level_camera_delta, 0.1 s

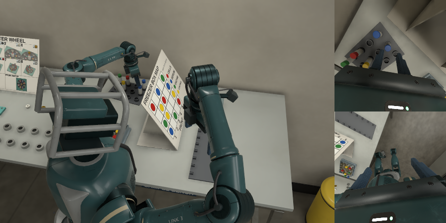R 78 676 625, 0 100 0, 47 0 -88, 110. L -177 1020 1338, 14 99 4, 27 0 -96, 35. Base. Camera 1122, -1 68 73, 100 2 0

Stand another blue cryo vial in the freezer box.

R500500500 L515501534500482501500
